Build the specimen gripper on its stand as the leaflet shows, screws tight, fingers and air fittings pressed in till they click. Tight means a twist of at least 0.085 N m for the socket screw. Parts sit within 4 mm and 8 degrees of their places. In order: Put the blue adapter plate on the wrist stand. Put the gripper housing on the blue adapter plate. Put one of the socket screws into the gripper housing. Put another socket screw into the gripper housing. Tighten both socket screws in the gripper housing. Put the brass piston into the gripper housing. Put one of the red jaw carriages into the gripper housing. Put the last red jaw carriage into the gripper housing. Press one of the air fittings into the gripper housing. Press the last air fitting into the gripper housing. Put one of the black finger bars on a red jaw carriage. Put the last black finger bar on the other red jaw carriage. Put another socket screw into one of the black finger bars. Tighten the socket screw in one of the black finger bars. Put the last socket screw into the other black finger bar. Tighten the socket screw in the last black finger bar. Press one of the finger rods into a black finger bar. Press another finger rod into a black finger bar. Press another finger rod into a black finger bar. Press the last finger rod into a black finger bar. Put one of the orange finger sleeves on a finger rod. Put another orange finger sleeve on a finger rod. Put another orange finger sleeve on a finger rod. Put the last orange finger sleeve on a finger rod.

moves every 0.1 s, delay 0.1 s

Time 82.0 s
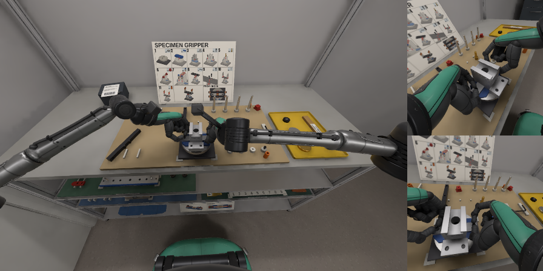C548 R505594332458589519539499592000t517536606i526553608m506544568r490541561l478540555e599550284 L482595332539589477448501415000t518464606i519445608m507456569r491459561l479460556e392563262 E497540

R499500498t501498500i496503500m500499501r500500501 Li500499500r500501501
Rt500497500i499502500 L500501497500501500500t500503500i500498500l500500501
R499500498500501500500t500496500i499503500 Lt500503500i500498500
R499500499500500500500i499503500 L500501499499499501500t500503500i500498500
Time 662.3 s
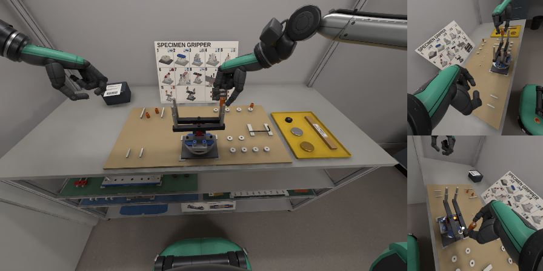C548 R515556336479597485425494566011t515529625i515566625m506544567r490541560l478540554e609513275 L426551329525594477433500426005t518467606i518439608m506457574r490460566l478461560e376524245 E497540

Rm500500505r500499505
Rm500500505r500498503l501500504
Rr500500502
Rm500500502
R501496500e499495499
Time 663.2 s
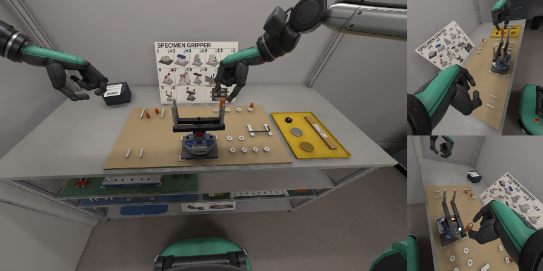C548 R516552338479597486426494567011t515529625i515566625m507543574r490540566l479540560e608511275 L426552329525594477433500426005t518467606i518439608m506457574r490460566l478461560e376524245 E497540

R533504542502511496500
R534505542502511495500e495498504
R535505542503511495500e492495506
R534504543503511495500
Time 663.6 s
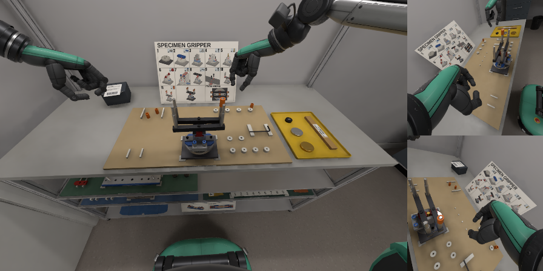C548 R530553355483598491437497577011t515529625i515566625m507543574r490540566l479540560e606511277 L426552329525594477433500426005t518467606i518439608m506457574r490460566l478461560e376524245 E497540

R534504543503511494500
R533509542503511494500
R531519540503510495500
R528529536503509496500
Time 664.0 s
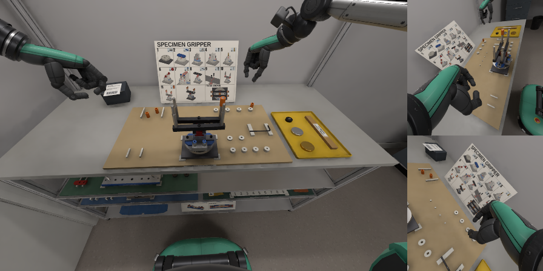C548 R545555374490599496450498587011t515529625i515566625m506543574r490540566l479540560e601511281 L426551329525594477433500426005t518467606i518439608m506457574r490460566l478461560e376524245 E497540

R523538530502508496500e488513513
R519545525502506497500e488515513
R518548524502506497500
R518548523502506497500
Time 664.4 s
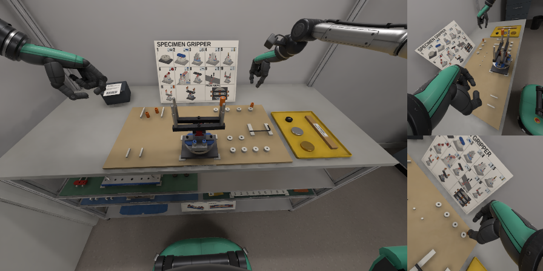C549 R555570388495600499460499592011t515529625i515566625m507543574r490540566l479540560e596517288 L426551329525594477433500426005t518467606i518439608m506457574r490460566l478461560e376524245 E497540

R517546523501505497500
R515543519501505497500
R509534513
R504522507501502499500
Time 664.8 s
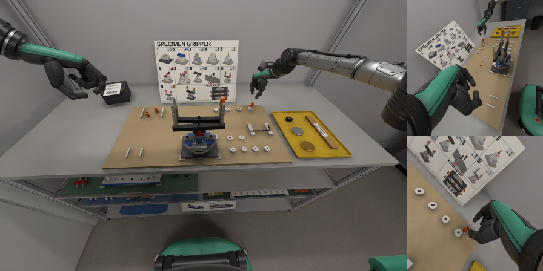C549 R563589398499600500467499595011t515529625i515566625m506543574r490540566l479540560e588528294 L426551329525594477433500426005t518467606i518439608m506457574r490460566l478461560e376524245 E497540

R501510502
hold
R500500500501500500500
hold
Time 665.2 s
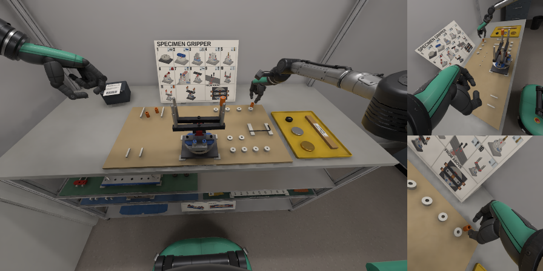C549 R564595399499600501469499595011t515529625i515566625m506543574r490540566l479540560e586532295 L426551329525594477433500426005t518467606i518439608m506457574r490460566l478461560e376524245 E497540

hold
hold
R500506499
R501513498
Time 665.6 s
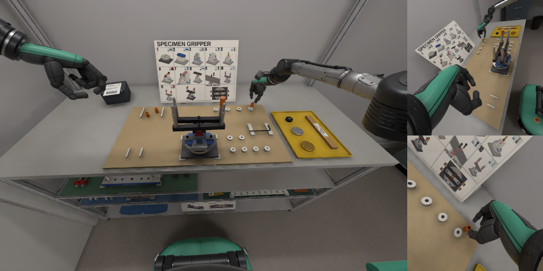C549 R564595400499600502469498595011t515529625i515566625m506543574r490540566l479540560e586532295 L426551329525594477433500426005t518467606i518439608m506457574r490460566l478461560e376524245 E497540

R501515499
R500512500
R499507499
R500502499
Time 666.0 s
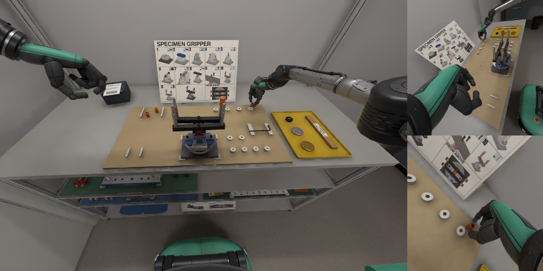C549 R564601399499600502469498595011t515529625i515566625m506543574r490540566l479540560e585535295 L426551329525594477433500426005t518467606i518439608m506457574r490460566l478461560e376524245 E497540

hold
Rt500503500i500497500
Rt501505500i501495500
Rt501505500i501494500
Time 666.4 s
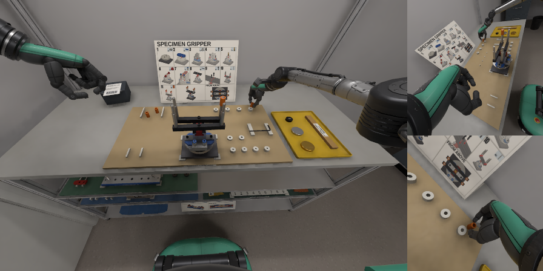C549 R564601399499600502469498595009t515530625i515564626m506543574r490540566l479540560e585535295 L426551329525594477433500426005t518467606i518439608m506457574r490460566l478461560e376524245 E497540

Rt500505500i501494500
Rt500501500i500498500
Rt500505498i500495498r500500499
Rt501509497i501491497m500500497r500500497l500500497
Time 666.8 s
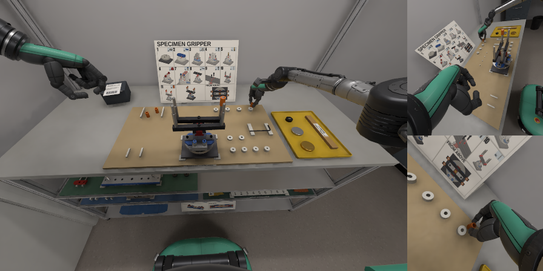C549 R564601399499600502469498595004t515533625i516561626m506543574r490540566l479540560e586535295 L426551329525594477433500426005t518467606i518439608m506457574r490460566l478461560e376524245 E497540

Rt501511497i502490497
R500499500m500500497r500500497
R500494500m500500497r500500497l501501498e498493501
R500488500i501490497m500500497l501501498e499491502
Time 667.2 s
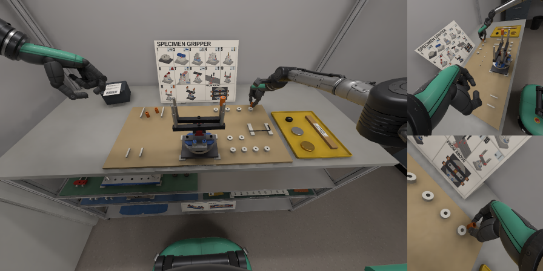C549 R564601399499600501469498595002t515534624i516560626m507543571r490540563l478540557e585535295 L426551329525594477433500426005t518467606i518439608m506457574r490460566l478461560e376524245 E497540

R500486500m500500497r500500497l501501498
R500489500m500500497l500500498
R500492500m500500497r500501497l500500498
R500497500499501500500
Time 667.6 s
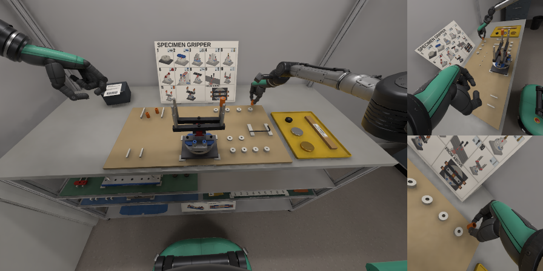C548 R564597400499600502469498595002t515534624i516560626m507543567r490540559l479541554e586532295 L426551329525594477433500426005t518467606i518439608m506457574r490460566l478461560e376524245 E497540

Rm500500497r500501498l500501498
R500500500500500500500
R500498499
R500489499m500501499r500501499l500500499
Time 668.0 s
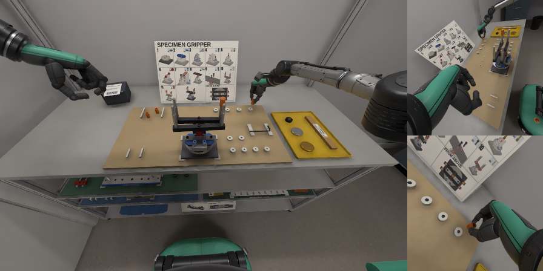C548 R564596400499600501470499595002t515534624i516560626m507544564r490541557l478542552e585532295 L426551329525594477433500426005t518467606i518439608m506457574r490460566l478461560e376524245 E497540

R500477500
R500462500
R499453498r499501499
R494452491500498500500e509472492
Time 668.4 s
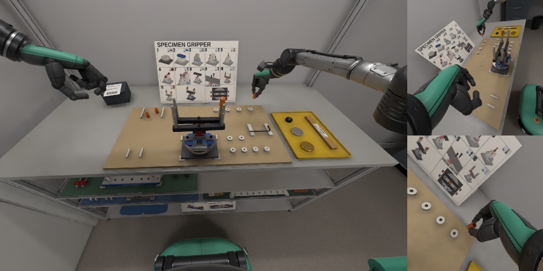C548 R564584399499600501470498595003t515534624i516560626m507544563r490542556l478541551e587528294 L426551329525594477433500426005t518467606i518439608m506457574r490460566l478461560e376524245 E497540

R486457481500495500500
R480468470500493500500
R474477462499492500500
R471482458499491501500
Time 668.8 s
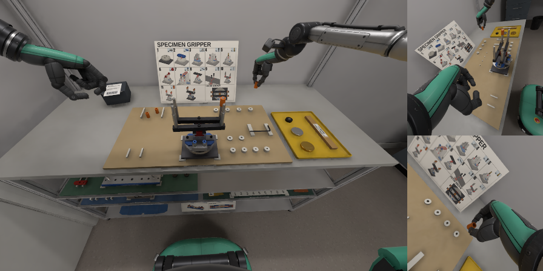C548 R557568390499600502462498593003t515534624i516560626m507544563r490543556l478541551e594516289 L426551329526594477433500426005t518467606i518439608m506457574r490460566l478461560e376524245 E497540

R470482457499491501500
R470483457499491501500e515486482
R470483458499491501500
R470483458499491501500
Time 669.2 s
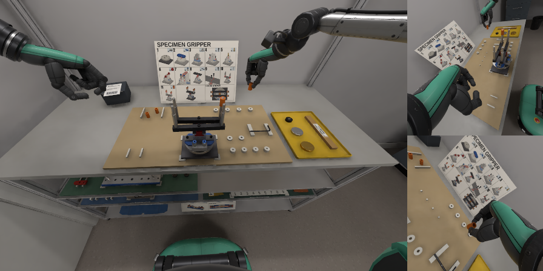C548 R545561371498600502451498587003t515534624i516560626m507544563r490543556l478541551e603510280 L426551329526594477433500426005t518467606i518439608m506457574r490460566l478461560e376524245 E497540

R470483458499490500500
R470482458499490500500
R470482458499491501500e505492490
R470482458499491501500e503489490
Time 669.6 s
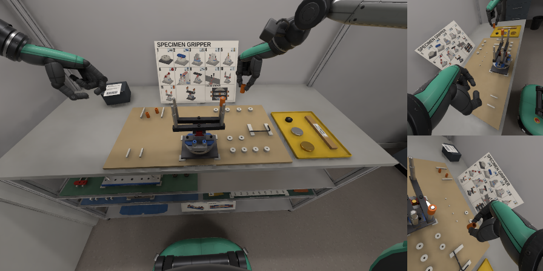C548 R532554353498600501439498579003t515534624i516560626m507544563r490543556l478541551e607507274 L426551329526594477433500426005t518467606i518439608m506457574r490460566l478461560e376524245 E497540

R470482457499491501500
R471483458499491501500
R473485462500491501500
R479493471500493500500
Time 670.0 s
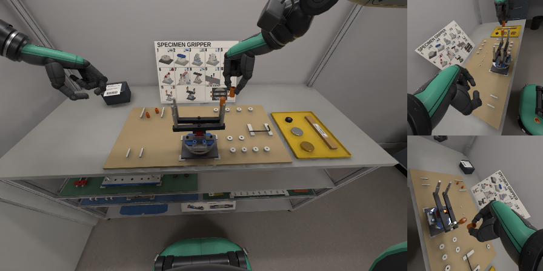C548 R520546335497600501429497571003t515534624i516560626m507544563r490543556l478541551e608503270 L426551329526594477433500426005t518467606i518439608m506457574r490460566l478461560e376524245 E497540

R486501481499496500500
R493502491
Re499497499
hold
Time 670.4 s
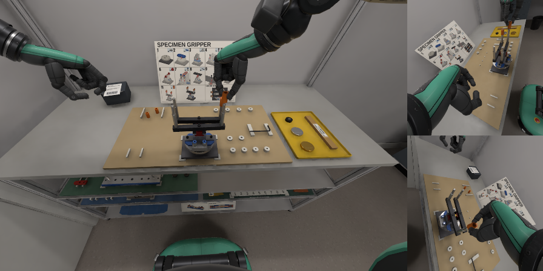C548 R515546328497600501426498567003t515534624i516560626m507544563r490543556l478541551e608502270 L426551329525594477433500426005t518467606i518439608m506457574r490460566l478461560e376524245 E497540

hold
R500501500
R500503500
R501504500
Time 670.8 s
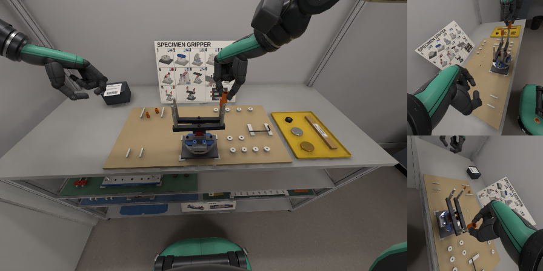C548 R515546328497600500426498567003t515534624i516560626m507544563r490543556l478541551e607501270 L426551329525594477433500426005t518467606i518439608m506457574r490460566l478461560e376524245 E497540

R501505501t499509497
R501505501
R500505500
R500505500
